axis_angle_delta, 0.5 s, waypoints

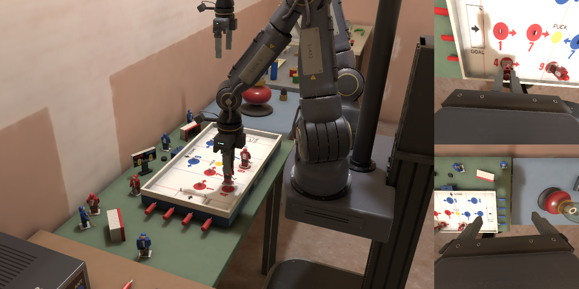R 509 -272 323, 0 0 -100, 7 -100 0, 110. L 320 164 113, 0 0 -100, -2 -100 0, 13. Base. Camera -45 1136 746, 34 -81 -47, -92 -38 0

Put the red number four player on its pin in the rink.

right position: 0.0 0.0 0.0; rotation: 0.36 -0.30 -0.88 0.1
left position: 0.0 0.0 -0.2; rotation: -0.19 -0.34 -0.92 0.1; gripper: 0.0
base: 0.0 0.0 0.0
